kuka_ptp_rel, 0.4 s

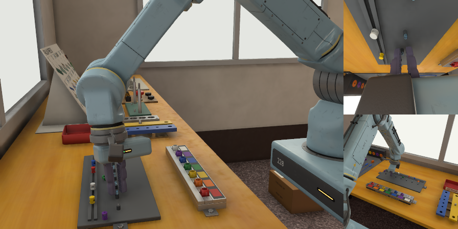R joints -11 48 -8 93 8 50 49, 610 85 28, -5 15 -99, -95 -30 0, 11. Torso joints 450. Base. Camera 626 693 321, -20 -95 -24, -98 21 -1

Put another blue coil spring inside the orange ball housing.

GRIP(0.0)
